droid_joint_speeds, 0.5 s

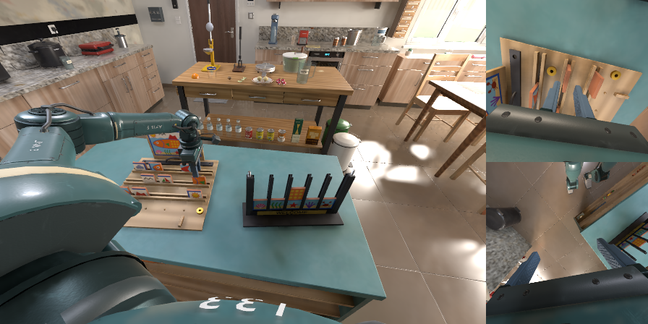R joints 135 60 -99 120 -55 104 -117, 320 -240 418, 0 0 -100, 0 100 0, 110. L joints 74 73 -92 82 -93 72 -49, 440 493 90, 0 1 -100, -85 -52 0, 27. Torso joints 496. Base. Head 34 40. Camera 99 48 583, 63 43 -64, 56 -83 0

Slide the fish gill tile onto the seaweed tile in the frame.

[0.00, 0.00, 0.00, 0.00, 0.00, 0.00, 0.00, 0.00, -0.12, -0.07, -0.02, -0.11, 0.01, -0.15, -0.04, 0.98, 0.000, 0.000, 0.000, 0.000, 0.00, 0.00]
